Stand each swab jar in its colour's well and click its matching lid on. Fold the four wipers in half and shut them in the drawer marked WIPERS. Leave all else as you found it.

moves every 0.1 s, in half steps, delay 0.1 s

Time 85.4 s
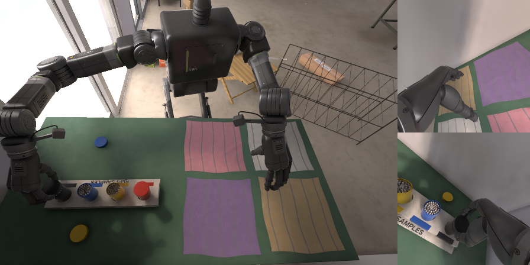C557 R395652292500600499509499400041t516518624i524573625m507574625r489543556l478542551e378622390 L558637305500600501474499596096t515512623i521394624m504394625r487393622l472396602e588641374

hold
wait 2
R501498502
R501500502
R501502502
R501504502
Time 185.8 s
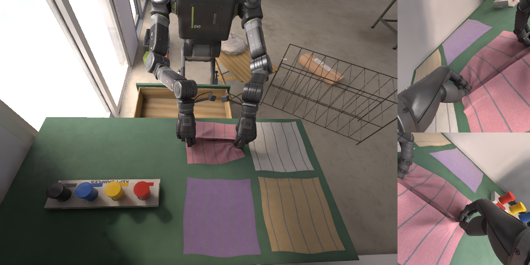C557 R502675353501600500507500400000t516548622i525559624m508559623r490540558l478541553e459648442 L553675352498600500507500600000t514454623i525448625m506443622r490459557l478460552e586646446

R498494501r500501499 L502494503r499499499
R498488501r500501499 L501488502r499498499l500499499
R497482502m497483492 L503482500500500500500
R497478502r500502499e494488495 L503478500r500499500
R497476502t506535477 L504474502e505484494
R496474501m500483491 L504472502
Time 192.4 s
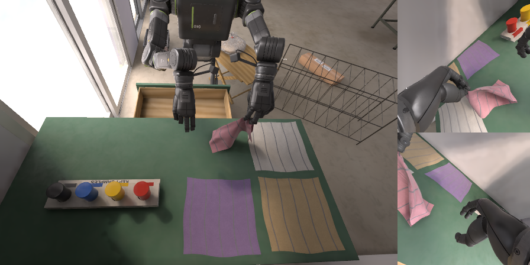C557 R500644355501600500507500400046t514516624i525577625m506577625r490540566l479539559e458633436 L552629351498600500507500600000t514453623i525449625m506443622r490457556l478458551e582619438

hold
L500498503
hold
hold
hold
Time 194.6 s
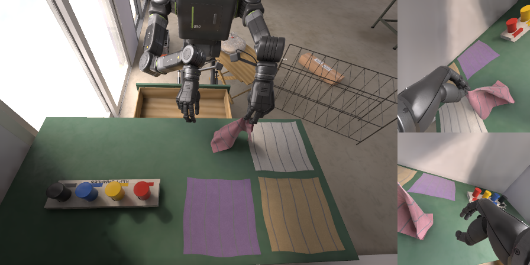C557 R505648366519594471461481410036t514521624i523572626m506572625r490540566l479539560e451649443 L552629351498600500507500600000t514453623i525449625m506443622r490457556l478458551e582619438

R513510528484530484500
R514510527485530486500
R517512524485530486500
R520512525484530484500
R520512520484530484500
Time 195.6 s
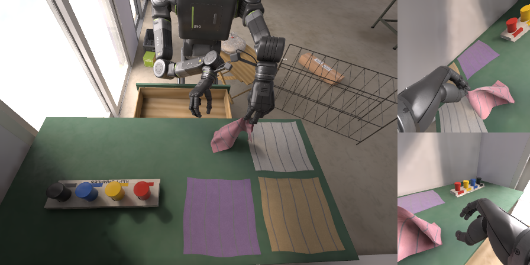C557 R515655375519575437417478449036t514521624i523572626m506572625r490540566l479539560e466662452 L552629351498600500507500600000t514453623i525449625m506443622r490457556l478458551e582619438

R531514505484530484500e535486494
R535514504484530484500e540480491
R534512503484530482500e544478493
R532514504484530482500e548476495
R534512503484530484500e552474497
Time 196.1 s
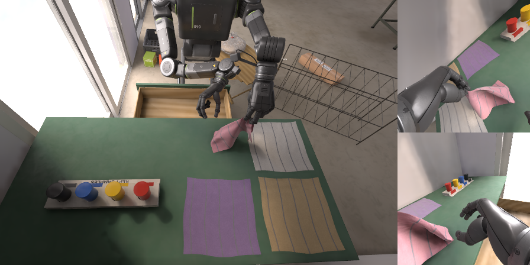C557 R523658375511564423404485475036t514521624i523572626m506572625r490540566l479539560e475659451 L552629351498600500507500600000t514453623i525449625m506443622r490457556l478458551e582619438

R534512503484528484500e555472498
R531510502487526485500e552470497
R527510503488524487500e549470500
R521508502490520490500e543472501
R517506503491514491500e534478503
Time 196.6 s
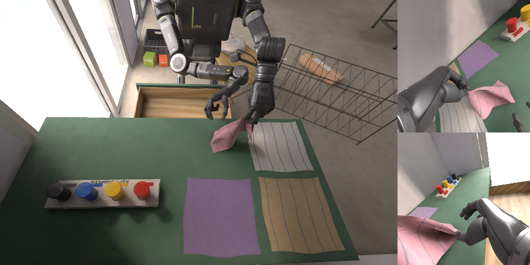C557 R531661375499553415400496499036t514521624i523572626m506572625r490540566l479539560e488652450 L552629351498600500507500600000t514453623i525449625m506443622r490457556l478458551e582619438

R511500502495510493500e523482501
R507502503497506495500e514486500
hold
hold
hold
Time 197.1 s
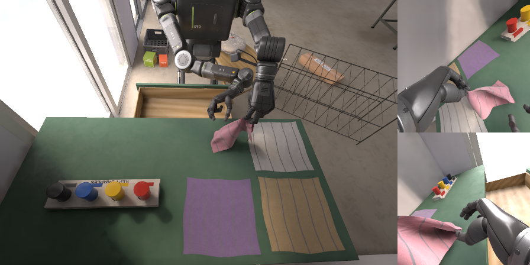C557 R533662375495550413400500505036t514521624i523572626m506572625r490540566l479539560e493648451 L552629351498600500507500600000t514453623i525449625m506443622r490457556l478458551e582619438

hold
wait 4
R497498500
R497500495500498503500e498492494
R496504488500496507500e499486491
R496510481501494509500e497484490
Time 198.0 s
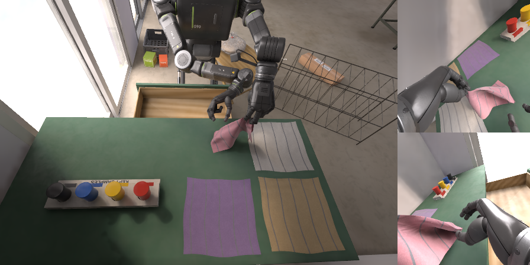C557 R533662374495550413400498504036t514521624i523572626m506572625r490540566l479539560e493648450 L552629351498600500507500600000t514453623i525449625m506443622r490457556l478458551e582619438

R496514473501492512500e500484490
R496518466500490514500e503480490
R496520463500488517500e507480493
R496518463502488516500e510484497
R495516469502490513500e511490502
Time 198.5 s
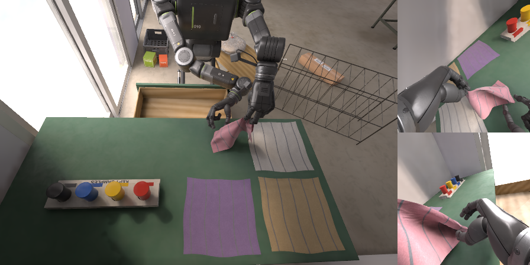C557 R533667366496550413401486497036t514521624i523572626m506572625r490540566l479539560e493643448 L552629351498600500507500600000t514453623i525449625m506443622r490457556l478458551e582619438

R495510476500492510500e512494503
R498508487500494507500e511494502
R498504494501496504500e507494500
R498500497e504494499
Re504498499
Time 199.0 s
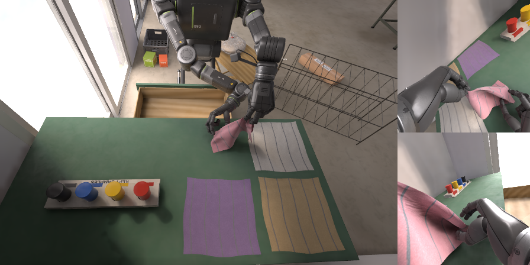C557 R532670361497550414403479491036t514521624i523572626m506572625r490540566l479539560e495642448 L552629351498600500507500600000t514453623i525449625m506443622r490457556l478458551e582619438

hold
hold
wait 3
R495496503
hold
hold
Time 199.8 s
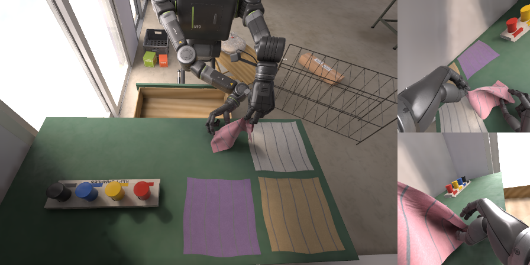C557 R532670361497550414403479491036t514521624i523572626m506572625r490540566l479539560e495641448 L552629351498600500507500600000t514453623i525449625m506443622r490457556l478458551e582619438

hold
Rt501503500i500497500m500497500
Rt501505500i500494500m500495500
Rt500505500m500495500
Rt500504500i500494500m500495500
Rt500503500i500494500m500495500
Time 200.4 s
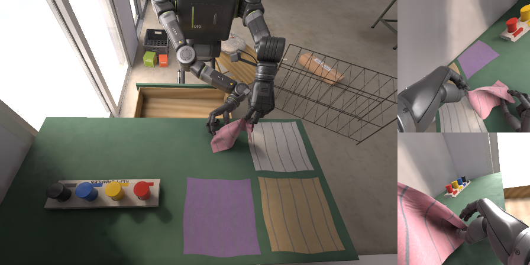C557 R532670361497550414403479491026t515526624i523567626m506567625r490540566l479539560e494642448 L552629351498600500507500600000t514453623i525449625m506443622r490457556l478458551e582619438

Rt500504500i500494500m500495500
Rt500504500i500494500m500495500
Rt500504500i500494500m500495500
Rt500504500i500494500m500495500
Rt500504500i500494500m500495500
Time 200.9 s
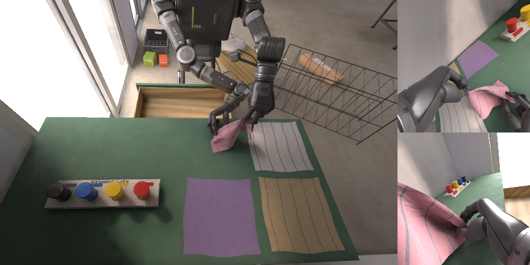C557 R532670361497550414403479491012t515532624i523557626m506559626r490540566l479539560e494642448 L552629351498600500507500600000t514453623i525449625m506443622r490457556l478458551e582619438

Rt500504500i500493500m500495500
Rt500504500i500493499m500495500
Rt500504500i500494499m500494500
Rt500505500m500494500
Rt500505500m500494499
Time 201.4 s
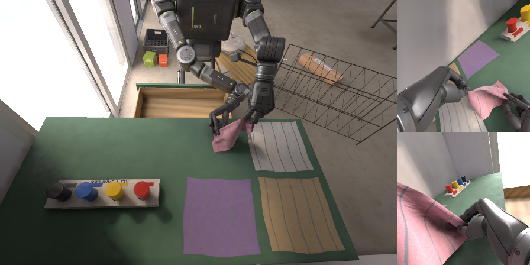C557 R532670361497550414403479491000t515536625i524549625m506551626r490540566l479539560e494642448 L552629351498600500507500600000t514453623i525449625m506443622r490457556l478458551e582619438

Rt500507499m500496499
Rt500506498
Rt501512496i498495498m499494497r500500499l500500499
Rt501517494i497493497m499491495r500500497l501500497
Rt501518494i497492497m499491495
Rr500500497l501500497
Rr500500497
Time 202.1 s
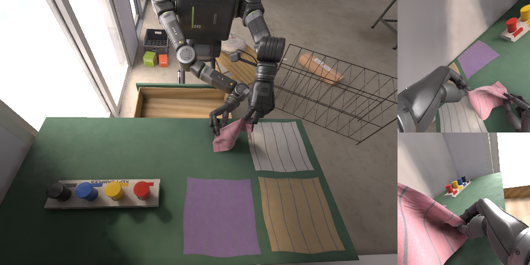C557 R532670361497550414403479491000t515538625i524549625m506549626r490540563l479539557e494642448 L552629351498600500507500600000t514453623i525449625m506443622r490457556l478458551e582619438

Rr500500497l500500498
Rr500500497l500500498
Rr500500497l500501498
Rl500501498
Rr500501498l500501498
